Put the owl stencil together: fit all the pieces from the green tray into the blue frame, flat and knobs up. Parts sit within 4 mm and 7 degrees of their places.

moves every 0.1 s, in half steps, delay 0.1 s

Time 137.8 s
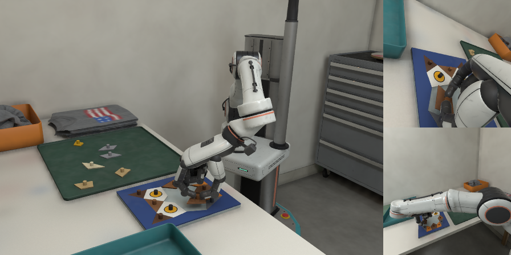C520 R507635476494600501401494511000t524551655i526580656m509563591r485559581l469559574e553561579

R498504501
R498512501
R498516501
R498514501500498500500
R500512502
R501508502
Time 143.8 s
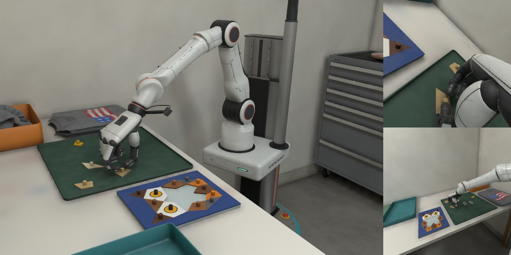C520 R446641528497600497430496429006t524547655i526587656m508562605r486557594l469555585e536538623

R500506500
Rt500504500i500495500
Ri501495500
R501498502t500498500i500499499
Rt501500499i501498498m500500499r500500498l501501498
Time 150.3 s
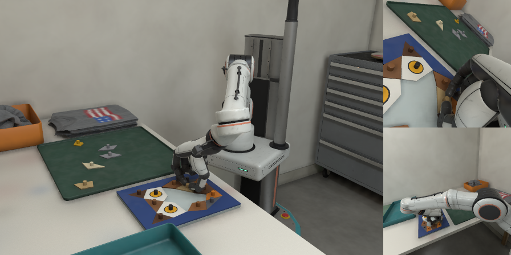C520 R501641500496600505433494574002t524550654i526583657m509563592r486559582l469559574e547564577

R499482504m500499506r500500504l500499502
R497474503i500501500m500500509r500499505l501496505
R490466500500498500500m500500509
R470464497500494500500m500500503r500499503l500499503
R448468495500490500500m500500503r500500503l500500502
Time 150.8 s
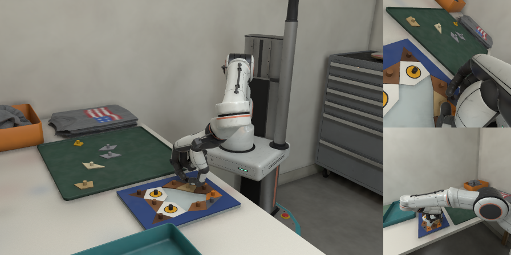C520 R500635500496600505432494573005t524547654i525586657m509562600r486558586l470555578e546563578

R421480493500486500500m500500503l501500502
R403488491500482500500r499500503l501499504
R388494493498480500500m500500503r499500503l501500503
R383496498498478501500r500500503
R382498504498478501500m500500502r500500503l500501502
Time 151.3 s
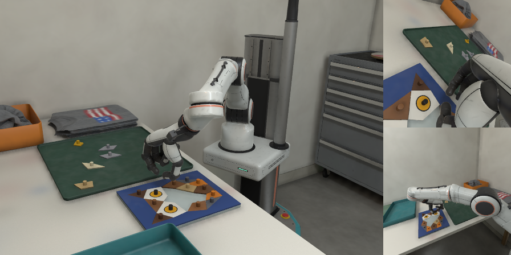C520 R478630498497600505423494563005t524547654i525586657m509562604r486558591l470555583e538566577

R377496507498478501500r500499502
R375500513495478503500l500500501
R374506517495478503500
R379512522495480503500
R387516526497480503500
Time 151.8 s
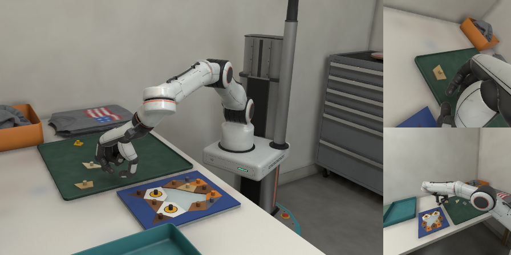C520 R444631500497600505411495545005t524548654i525586657m509561605r486557594l469555585e525569579

R407518525497484503500
R432518518495488503500
R458514512t500499500
R480508507497496503500
R496502501
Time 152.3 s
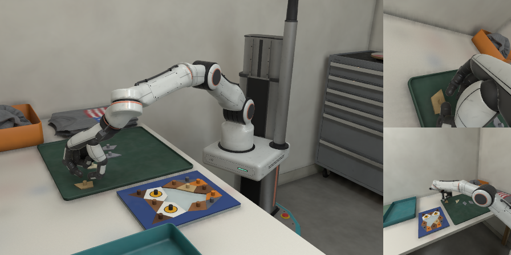C520 R421637506496600503406496533005t524547654i525586657m509562605r486557594l469555585e516571583

hold
hold
hold
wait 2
R502500500
hold
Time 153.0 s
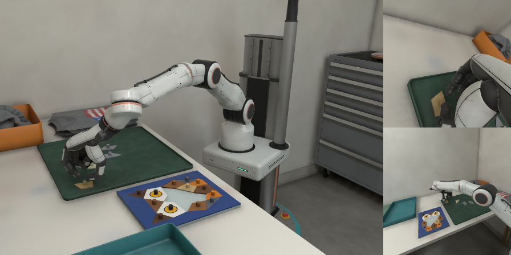C520 R421637506495600502406495532006t524547654i525586657m509562605r486557594l469555585e516570583

R501498502
hold
hold
R501506502
R501512502
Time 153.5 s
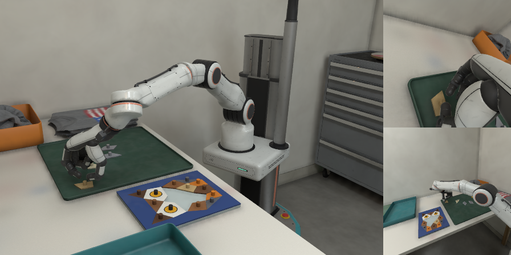C520 R421637506495600502406494532006t524547654i525586657m509562605r486557594l469555585e516570583

R501516502
R501516502t500503500i500497500
R500512502t500505500i500495500
R500506500
Rt501504500i501495500
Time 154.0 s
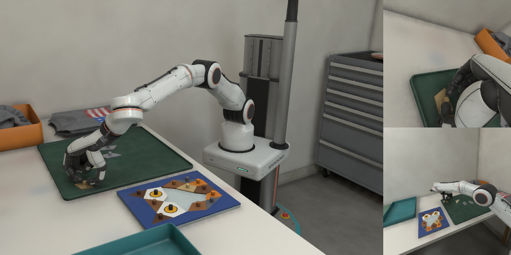C520 R421641506495600502406494532002t524549654i525584657m509562605r486557594l469555585e516570583

R501498502i501494500
Rt500499499i500498498m500500499
Rt500501498i500497497m500500496r500500496l501501496
Rt500502498m500499495
R500500502t501505499i501497499m500500495r500500496
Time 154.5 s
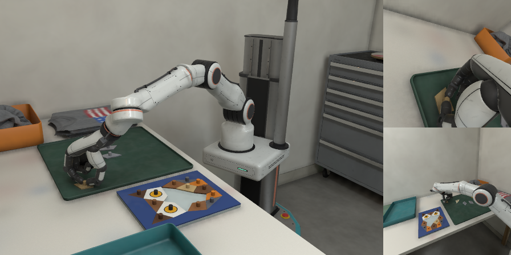C520 R421642506495600502406495532000t524550654i526580656m509562604r486557593l470556584e516570583

Rm500500495r500500496l501501497
Rm500500495r500500496l501501497
Rt500503499i500496499m500500496r500501496l500501497
Rm500500496r500501496l500501497
hold
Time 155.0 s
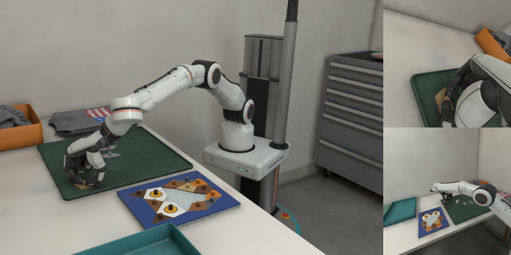C520 R421642506495600502406495532000t525552654i526581657m509561596r486557586l470557578e516570583

R501490502m500501497r500501497l500501497
R502480500
R506466499500498500500
R513460497500496500500m500501499r499502499
R530458489500490500500
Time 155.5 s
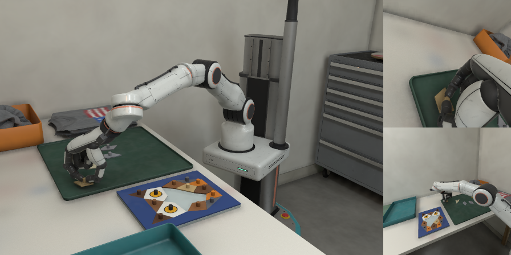C520 R422638506495600502405495532000t524552654i526580657m509562592r486559582l469559574e517570584

R551462477500484500500
R576472467500474500500
R595484464500468500500
R606494462500464500500
R612496463500462500500
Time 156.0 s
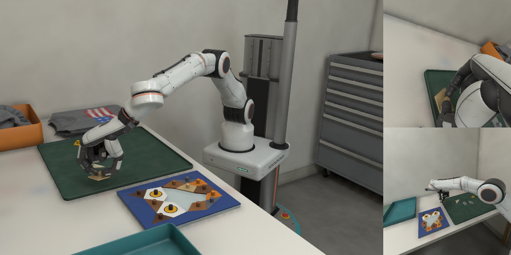C520 R438630498494600502401494513000t524552654i526580657m509563591r485560582l469559574e526560588

R613498468498462500500
R611498474499462498500
R612498478499462498500
R613498482499462498500
R610500488499462498500
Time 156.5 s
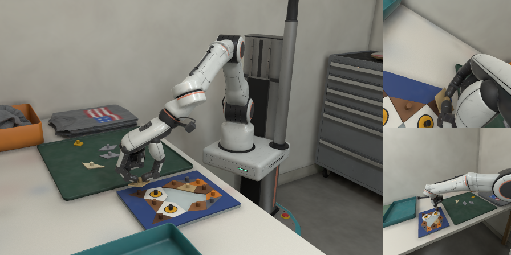C520 R469630489493600500403494476000t524552654i526580657m509563591r485560582l469559574e540548597

R610504490499462498500
R604508495499464498500
R599514499499466496500
R580514503501472496500
R557514504500480498500
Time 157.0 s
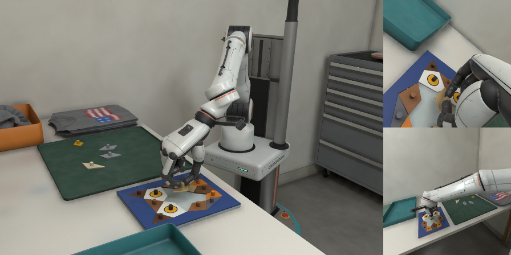C520 R498633486494600498417494444000t524552654i526580657m509563591r485560582l469559574e549541607

R533510502499488498500
R514508503499494496500
R503502503
hold
hold
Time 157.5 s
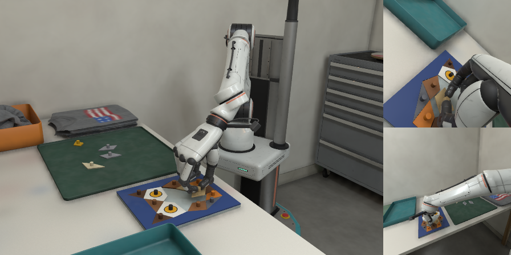C520 R507636486495600497424495435000t524552654i526580657m509563591r485560582l469559574e551540610

hold
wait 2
R498496501
hold
R499498504
hold
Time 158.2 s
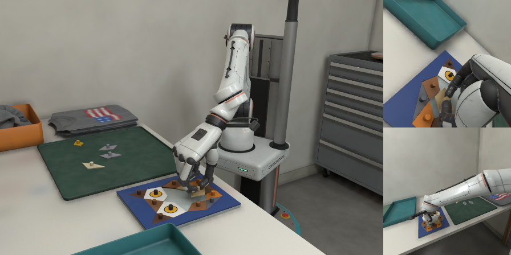C520 R507636486496600497424495435000t524552654i526580657m509563591r485560582l469559574e550540609

hold
R500506502500498500500
R499512504
R499516504500498500500
R500514502
R500512502
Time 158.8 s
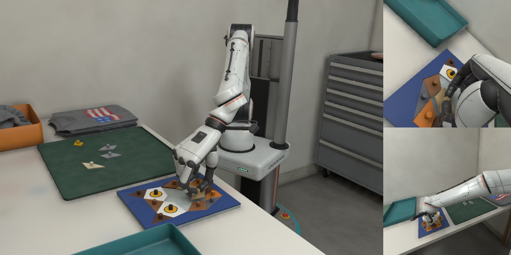C520 R507638486496600498425495434000t524552654i526580657m509563591r485560582l469559574e550540609

R500508502
R501504502
R504500501
R504498501
R504498501
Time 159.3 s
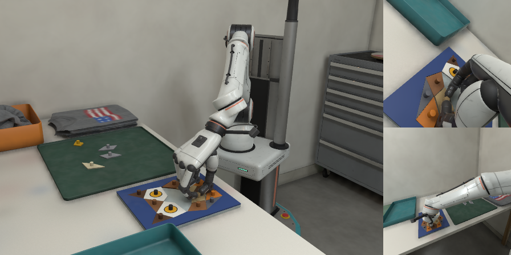C520 R507641486496600497425495434000t524552654i526580657m509563591r485560582l469559574e550541608

R501500502
hold
R500500502
hold
hold
hold
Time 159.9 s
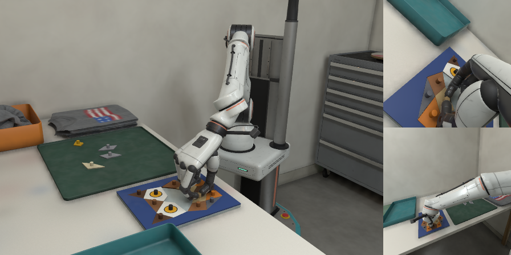C520 R508641486496600497425495434000t524551654i526580657m509563591r485560582l469559574e550541608

R500498502t501502499i501497498
R500496502t500501500i500499500
Rt500499500i500501500
Rt500499500
R499496504t500498500i500502500
Rt500497500i500503500
R500494502t500496500i499504500
R501488502t500498500i499504500m500499504r500499503l500499502
R500482502m500499508r501497505
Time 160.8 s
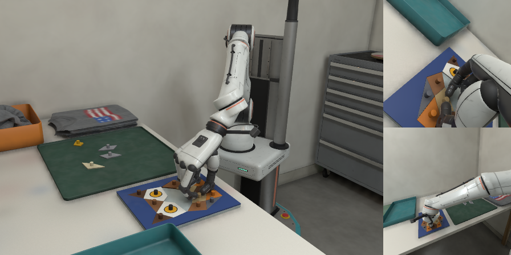C520 R508640486496600497425495434005t524548654i526584657m509563591r485560582l469559574e550541608

R495472503m500499510r501496506l501497505
R488466505500502500500m499500508r500497505l501498505
R469462511500508500500i500500499m500499505r500500503l501499503
R447468516500514500500m500500503r500500503l500500502
R422478524500520500500m500500503r500500503l500500502
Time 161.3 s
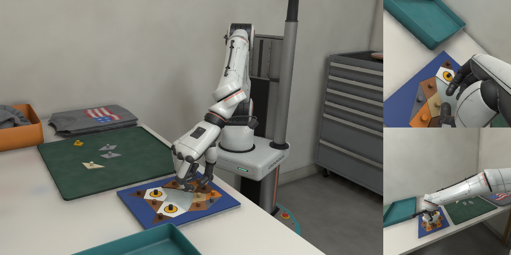C520 R505633487496600498423495436006t524547654i525587657m509562603r486556589l469556580e550540610

R406488531500526500500r500500503l501499503
R394494538500530500500l501500502
R391496543500530502500r500501502l501500503
R389500549500530502500i500499500
R393498552500530502500
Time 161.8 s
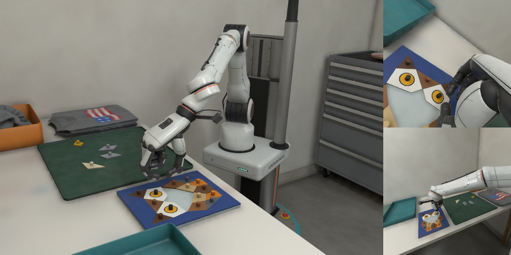C520 R479630495496600498410496457006t524547654i525587656m509561605r486556593l470555583e544541609

R393498558501532502500
R394498563501532502500
R399500566501532502500
R401498568501532502500
R404504573501530502500
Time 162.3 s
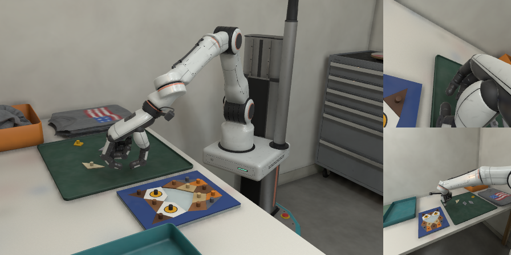C520 R450630511496600499401496485006t524547654i525587657m509561605r486557594l470556585e536543608

R405508578501530504500
R413514580501530502500
R419518577501528502500
R435520564501524502500
R455520549501518502500
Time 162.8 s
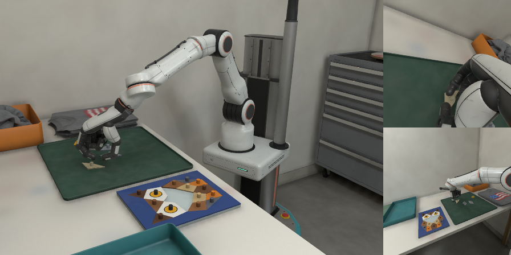C520 R425633532496600501401496513006t524547654i525587657m509561605r486557594l470556585e527546609

R474516531501510502500
R488510516501504502500
R497504505501502502500
hold
hold
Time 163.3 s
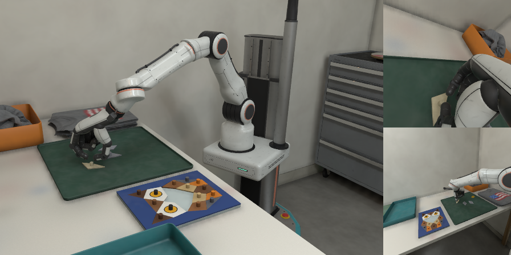C520 R418637540495600502403495522006t524547654i525587657m509561605r486557594l470556585e524547608

hold
hold
hold
R504500501
hold
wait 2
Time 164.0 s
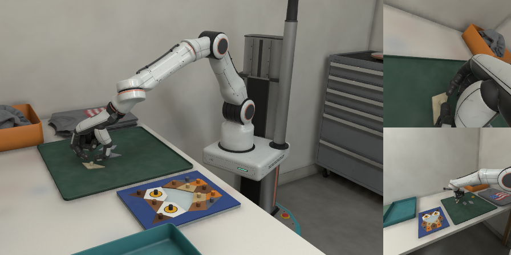C520 R418637540495600502403494522006t524547654i525587657m509561605r486557594l470556585e524547608

R500506500
R500512500
R500516502
R500514502t500502500i500497500
R501512502t500505500i500495500
R502506500
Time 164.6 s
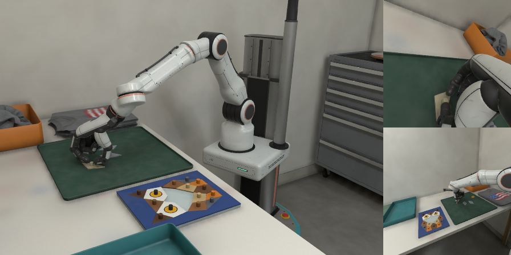C520 R418641540495600502403494522005t524547654i525586657m509561605r486557594l470556585e523548607

Ri501495500
Rt500503500i501495500
Rt500499500i500499499
R501500502t500501499i500498498m500500498r500500498l500500498
Rt501502498i500498498m500499495r500500496l501500496
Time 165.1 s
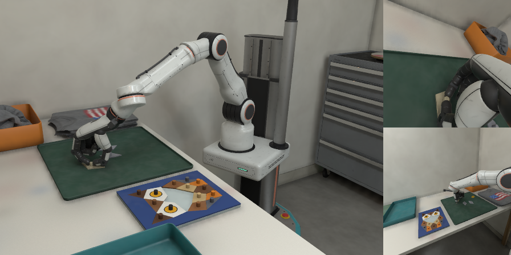C520 R418642539495600502403494522000t524551655i526581657m509561605r486557594l470556585e523548607

R500500502t501504498i501496498r500500496
Rm500500495r500500496l501501496
Rm500500495r500500496l501501496
Ri500497499r500500496
Rm500500496r500501496l500501497
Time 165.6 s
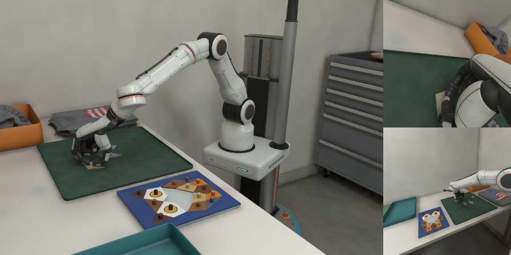C520 R418642540495600502403494522000t525552654i526581656m509561598r486557588l470556579e523548607

Rm500501496r499501496l500501497
R502490500
R502480500m500501497r499502498l500501498
R504466499500498500500
R507460496500492500500
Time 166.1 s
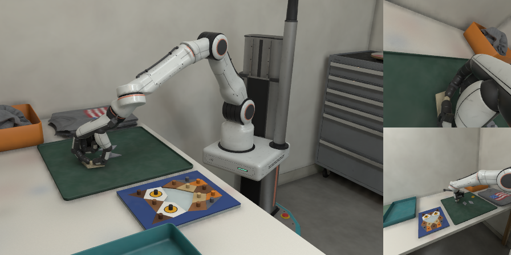C520 R418640539495600502403494522000t525552654i526581656m509562593r486558583l470558575e523548607

R519458482500480500500m500501500r500502499
R532462469500468500500
R548472454500454500500
R561484443498442500500
R569494438498434500500
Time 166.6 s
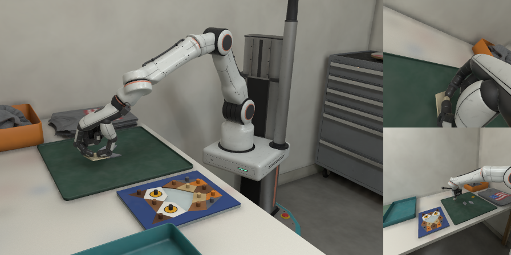C520 R425631532494600501400494498000t525552654i526581656m509563592r486560582l470558574e529544612

R572496439498432500500
R571498443497436497500
R568498451497440497500
R563498454497442497500
R559496459497446497500
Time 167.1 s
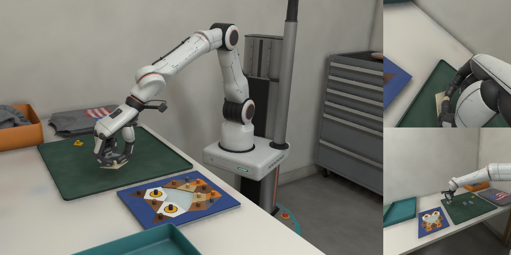C520 R444630516495600499420495440000t525552654i526581656m509563592r486560582l470558574e535540617

R558496463497448497500
R560498463497448497500
R562498464497448497500
R567498463497446497500
R575498463497440495500
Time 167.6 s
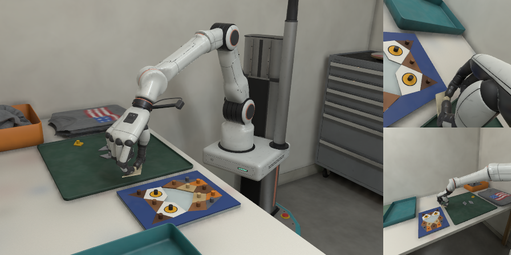C520 R460630504496600497459496409000t525552654i526581656m509563592r486560582l470558574e535540616

R582500460497434495500
R586502461497432495500
R589508464499430496500
R586512467499434496500
R579516472499440496500
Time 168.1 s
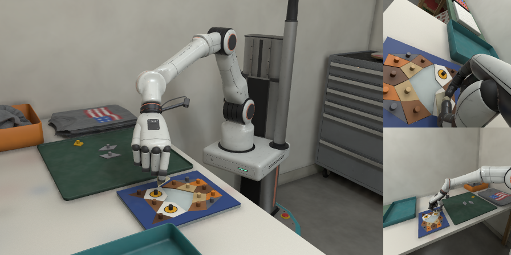C520 R483631493499600496521496402000t525552654i526581656m509563592r486560582l470558574e531544608

R565516479499450496500
R548516487499464494500
R528512494501480494500
R511508498501490496500
hold
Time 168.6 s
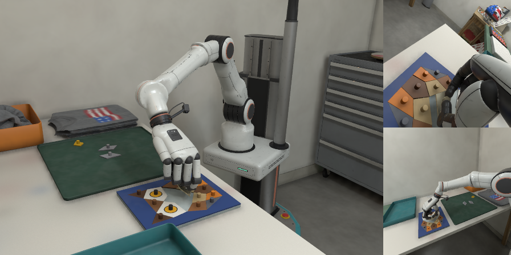C520 R498635488502600496558495418000t525552654i526581656m509563592r486560582l470558574e529550599

R501500504
hold
R500498502
R500500502
R500508502
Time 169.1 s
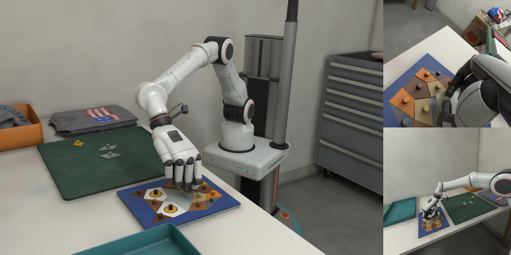C520 R499636488504600496559495419000t525552654i526581656m509563592r486560582l470558574e528551598

R498514501
R498516501500498500500
R500514502
R500512502
R501508502
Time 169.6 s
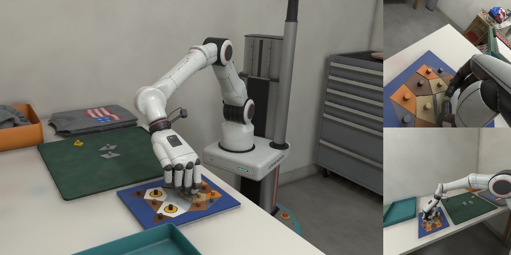C520 R499639487504600496560495420000t525552654i526581656m509563592r486560582l470558574e527552597

R503504505
R505500505
R505498505
R505498503
R503500503
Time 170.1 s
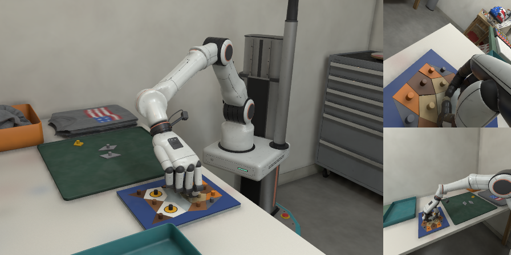C520 R499641488504600496560495420000t525552654i526581656m509563592r486560582l470558574e528551598

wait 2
R500498502t500502499
R500496502t500501500i500499500
Rt500499500i500501500
hold
Rt500498500i500502500
R500494502t500498500i500502500
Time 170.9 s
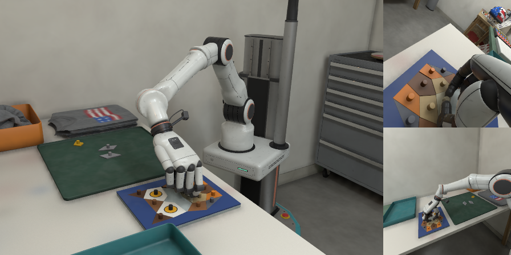C520 R500641488504600496560495420001t524550654i526582657m509563592r486560582l470558574e528551598

R500488502t500497500i499503500
R500482502t500498500i499503500m500499503r500499503l500499502
R495472505m500499508r500500505l500500504
R488464507m500499510r500500505l500499505
R471462518m500500509r499501505l500499504
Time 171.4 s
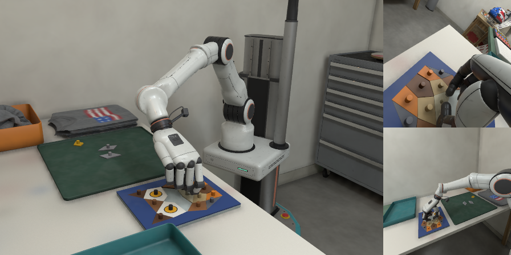C520 R499637488504600496560495420005t524548654i525586657m509562595r486559584l469558576e528551598

R452468529m500499505r500500503
R427478544m499500503r500500503l500500502
R412488559500498500500m499500502l501500502
R403496569r500499502l501500502
R401498575r500499502l501500502
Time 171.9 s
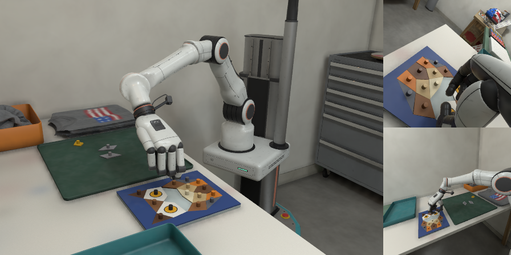C520 R484630498503600495560494420005t524547654i525586657m509561604r486560590l469557581e523551602

R407500578l500499502
R408500583r500499502
R413500586
R417500589502498500500r500499501l501499501
R422500590r500499501
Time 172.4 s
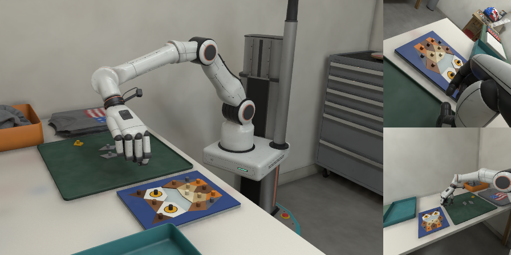C520 R458630520504600495560494420005t524547654i525586657m509561605r486558593l469556584e512553609

R425502595
R431500596
R434500601504498501500
R440504603
R447510600
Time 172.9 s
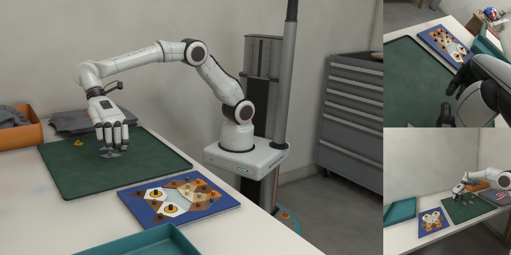C520 R438630546503600494561494421005t524547654i525586657m509561605r486557594l470555585e504556617

R451516599
R458520595
R468524581504498499500
R479522559i501500500
R488516534
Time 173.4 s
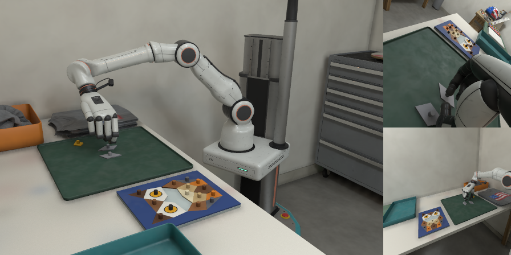C520 R425634571504600495562494421005t524547654i525586657m509561605r486557594l470555585e497559626

R496510517
Ri499500500
hold
hold
R502498500
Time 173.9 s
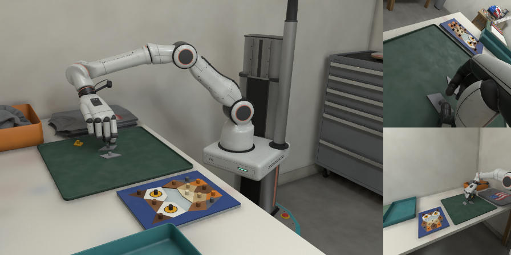C520 R423637576504600496562495422005t524547654i525587657m508561605r486557594l470555585e495560627

R502500500
R502506500
R504512501
R504516499
R504516499t500502501i500497500
